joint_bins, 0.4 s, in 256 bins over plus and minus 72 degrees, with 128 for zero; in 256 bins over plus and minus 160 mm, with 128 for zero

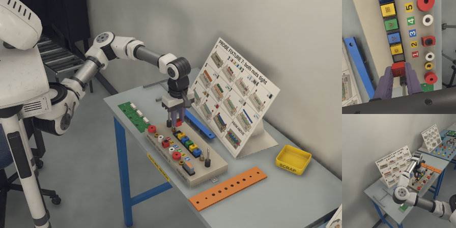R joints -45 108 78 110 69 95 10, 670 -104 105, 0 1 -100, -98 -20 0, 23. Torso joints 536. Base. Camera 178 -1259 1097, 30 74 -61, 93 -37 0

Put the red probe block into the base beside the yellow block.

129 127 130 128 129 127 130 0 128 128 128 128
